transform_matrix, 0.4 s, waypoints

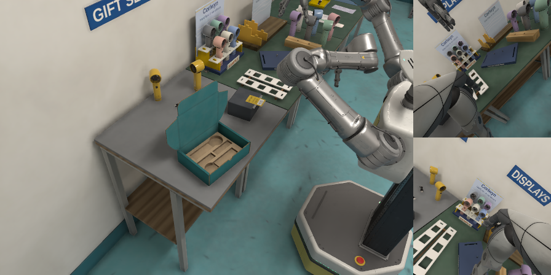R 618 -212 312, 0 0 -100, 100 0 0, 104, tips 9 -10 133, 25 112 135, 7 113 135, -11 113 131. L 391 -120 134, 1 4 -100, -98 18 -1, 74, tips 9 10 133, 16 -112 134, 6 -47 82, -11 -43 74. Base. Camera 148 1149 963, 40 -58 -71, -82 -57 0
right matrix: 0.000 1.000 -0.002 0.618 1.000 0.000 0.000 -0.212 0.000 -0.002 -1.000 0.312; gripper: 0.104; thumb: 0.009 -0.010 0.133; index: 0.025 0.112 0.135; middle: 0.007 0.113 0.135; ring: -0.011 0.113 0.131
left matrix: -0.177 -0.984 0.014 0.391 -0.983 0.177 0.037 -0.120 -0.039 -0.007 -0.999 0.134; gripper: 0.074; thumb: 0.009 0.010 0.133; index: 0.016 -0.112 0.134; middle: 0.006 -0.047 0.082; ring: -0.011 -0.043 0.074
base: 0.000 0.000 0.000

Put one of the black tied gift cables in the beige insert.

right matrix: 0.000 1.000 -0.002 0.618 1.000 0.000 -0.002 -0.212 -0.002 -0.002 -1.000 0.312
left matrix: -0.154 -0.988 0.000 0.428 -0.987 0.154 0.042 -0.092 -0.041 0.007 -0.999 0.129; gripper: 0.056; thumb: 0.011 -0.004 0.134; index: 0.016 -0.101 0.135; middle: 0.006 -0.047 0.080; ring: -0.011 -0.043 0.072
